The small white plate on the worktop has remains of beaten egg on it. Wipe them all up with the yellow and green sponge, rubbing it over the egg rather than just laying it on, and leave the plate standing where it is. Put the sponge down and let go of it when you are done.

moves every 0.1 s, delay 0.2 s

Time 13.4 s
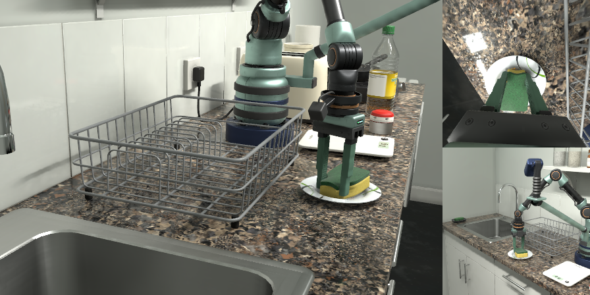C516 R553583474500600500428500570038

R518496514500470500500
R518501517500465500500
R511504510499476500500
R502506500500490500500
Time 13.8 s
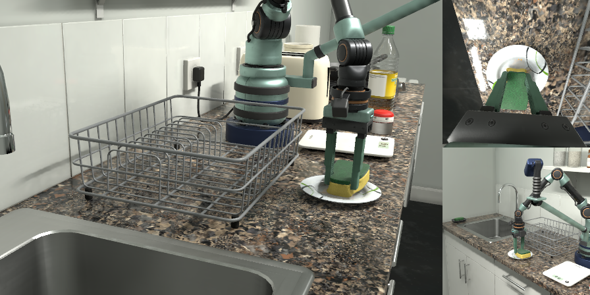C516 R560581478500600500407500537038

R495505490
R492502482
R490501481
R489501485
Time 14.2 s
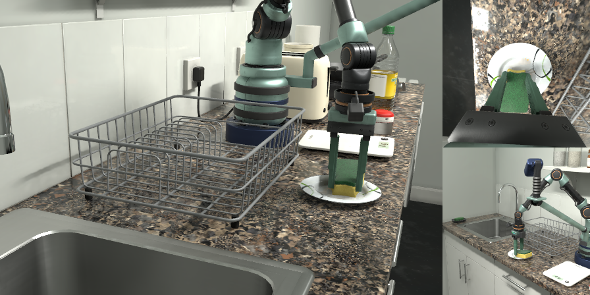C516 R559583476500600500404500528038

R493501492
R497500497
R499493500
R500484502
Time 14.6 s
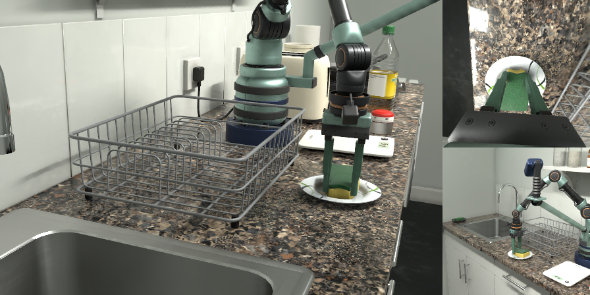C516 R556583472500600500404500529038

R502477506
R503474510
R502479510
R502485508
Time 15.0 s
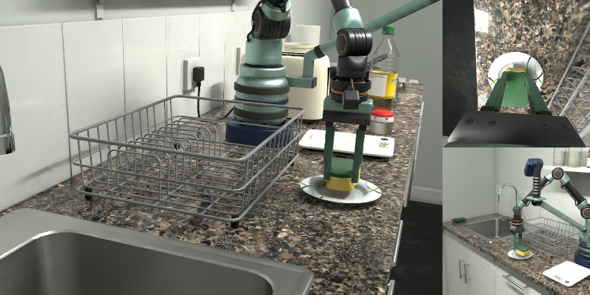C516 R557574474500600500404500529038

R501492504
R501496502
hold
R500500500
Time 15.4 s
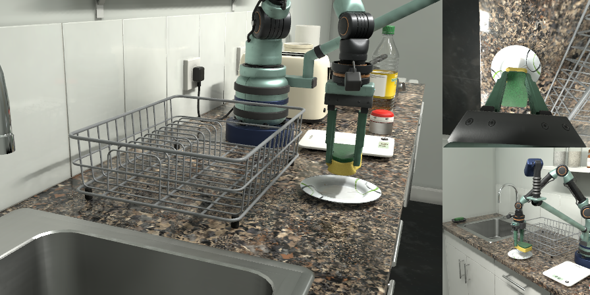C516 R557570476500600500404500529038

hold
hold
hold
R499500496500508500500
